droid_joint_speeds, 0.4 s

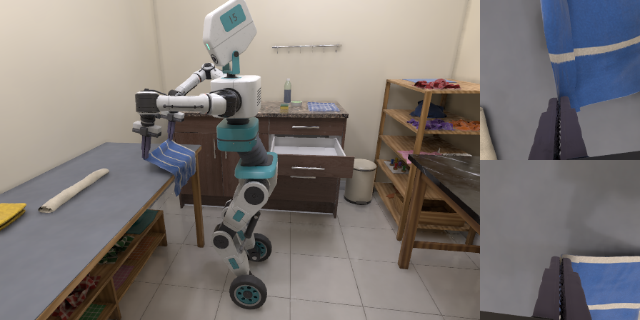R joints 114 35 -125 107 -89 60 158, 496 -170 874, 22 0 -98, -98 0 -22, 3. L joints 98 38 -105 106 82 -74 -20, 494 153 874, 22 0 -98, -98 0 -22, 3. Torso joints 326. Base. Camera -221 1416 1351, 17 -92 -35, -99 -17 -2

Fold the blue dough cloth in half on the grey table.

[-0.18, -0.22, 0.10, -0.66, 0.09, -0.02, -0.40, 0.96, -0.06, -0.26, 0.05, -0.70, 0.05, 0.08, -0.43, 0.96, -0.001, 0.000, 0.000, 0.000]
